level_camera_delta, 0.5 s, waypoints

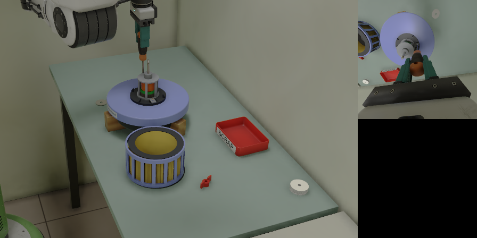R -93 717 1577, 1 100 1, -40 -1 92, 30. Base. Camera 998, 2 54 84, 100 -3 0

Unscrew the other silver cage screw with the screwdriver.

R503503499500368500491 B500500500
